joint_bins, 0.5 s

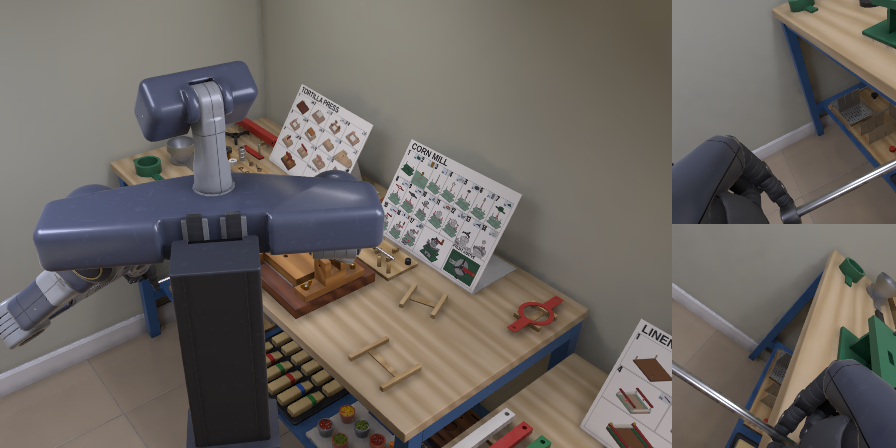R joints 7 53 -71 53 40 -46 19, 615 29 49, -1 2 -100, 87 48 0, 0, tips 15 39 124, 16 54 125, 7 44 73, -10 41 65, -22 39 59. L joints 66 45 -104 96 11 -59 84, 515 208 55, 14 -26 -96, -88 -48 0, 4, tips 15 -34 124, 16 -61 126, 7 -45 63, -10 -42 56, -22 -42 51. Torso joints 691. Base. Camera -960 -53 1172, 83 -13 -54, -14 -99 1

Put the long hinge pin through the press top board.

131 129 129 125 133 130 120 0 128 128 128 128 128 128 128 128 128 128 128 128 128 128 128 119 126 133 125 126 125 130 0 128 128 128 128 128 128 128 128 128 128 128 128 128 128 128 128 128 128 128
